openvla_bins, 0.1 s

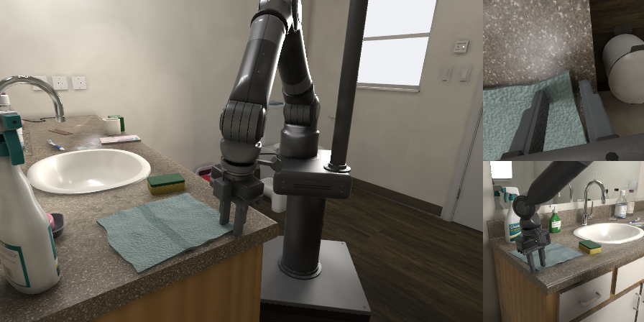R -22 134 606, -11 91 40, 66 37 -65, 34. Camera 1139, 2 -95 -30

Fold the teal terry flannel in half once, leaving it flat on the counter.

127 127 128 128 128 128 31
